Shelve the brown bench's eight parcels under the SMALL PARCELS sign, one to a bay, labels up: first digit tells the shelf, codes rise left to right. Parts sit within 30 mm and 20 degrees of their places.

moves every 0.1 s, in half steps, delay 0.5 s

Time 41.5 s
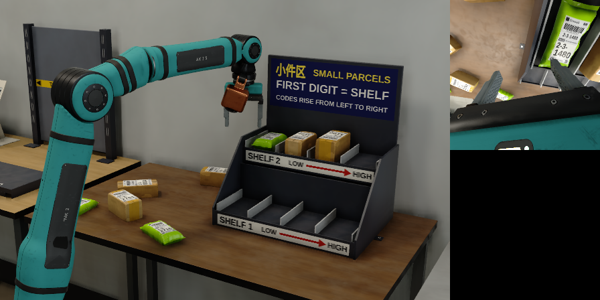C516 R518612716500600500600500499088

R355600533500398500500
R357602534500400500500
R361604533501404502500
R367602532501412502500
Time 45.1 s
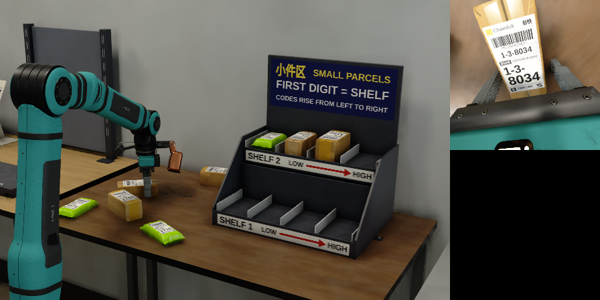C516 R443673735500600500481500598088

R499472498
R501446497
R504426494500502500500
R517418479500508500500
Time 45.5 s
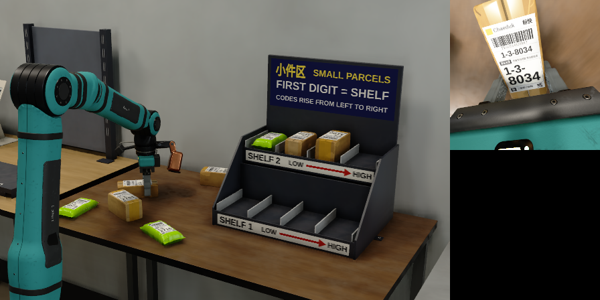C516 R443673735500600500481500598059

R535422457500516500500
R558430434500526500500
R575438415500534500500
R588442400500540500500
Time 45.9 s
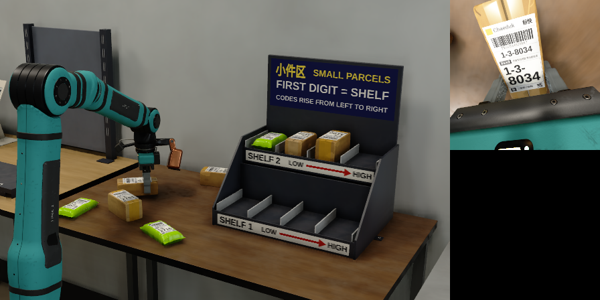C516 R443670735500600500481500598059

R599446389500542500500
R606450381499546498500
R611454377499548498500
R616458374497552499500
